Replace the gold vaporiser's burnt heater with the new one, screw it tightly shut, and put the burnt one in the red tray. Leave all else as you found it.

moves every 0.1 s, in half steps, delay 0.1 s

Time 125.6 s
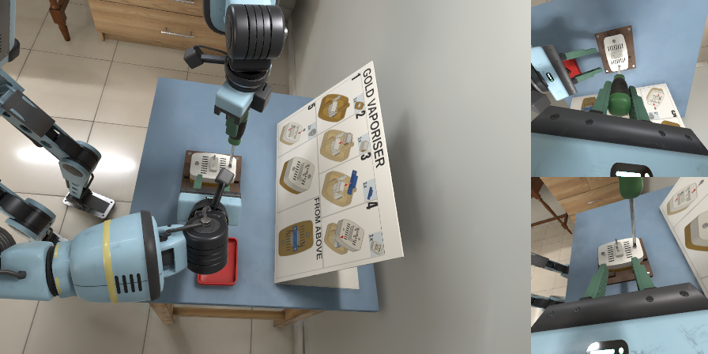C561 R500668332502558582600500497041e424628274 L509639345500600500553500585029e487594418

L502510501500620500500e500504506
L502510501500620500500e500502506
L504510501498618500500e500504502
L504510501500618500500e500504500
L504510499500620500500e500504498
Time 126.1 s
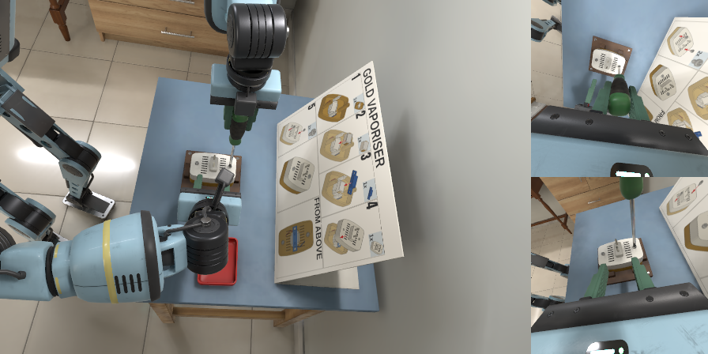C561 R501668332502558582600499497041e424628274 L510639346500600500600500492029e487594419

L504510499500620500500e500502500
L503510497500618500500e500502498
L503510497500618500500e500504498
L501510498500618500500e500504498
L501510498500618500500e500504498
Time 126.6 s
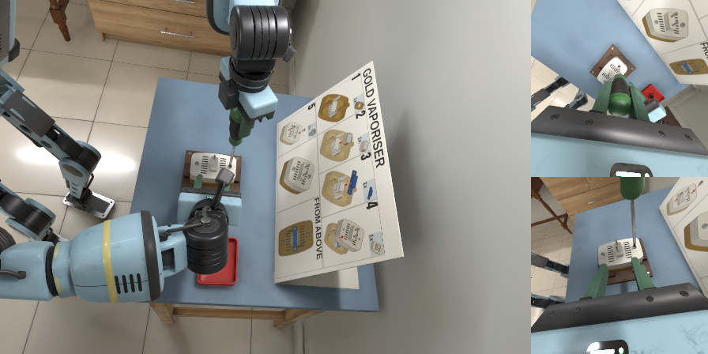C561 R500668332502558582600500497041e424628274 L511639345500600500539500408029e487594418

L501510498500620500500e500504498
L500510498500620500500e500504498
L500510498500610500500e500504498
L500510498500570500500e500504500
hold
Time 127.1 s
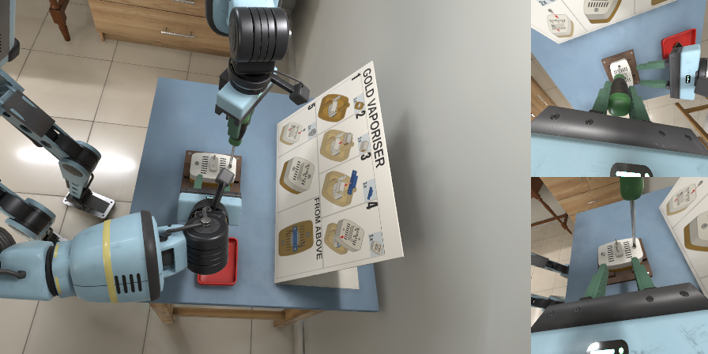C561 R501668332502558582600500497041e424628274 L511639344500600500442500419029e487594417

hold
hold
L502492500
L502478500500494500500
L500478500500452500500
